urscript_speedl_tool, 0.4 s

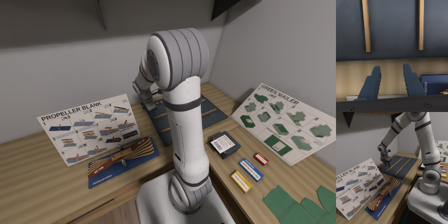R -98 525 504, 15 98 8, 50 0 -87, 35. Base. Camera 660, 0 71 70, 100 0 0

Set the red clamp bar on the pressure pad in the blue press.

speedl(in_tool([0.214, -0.161, 0.065, 0.00, 0.05, 0.03]), a=5)
rq_move(173)
set_base([0.000, 0.000, 0.000])
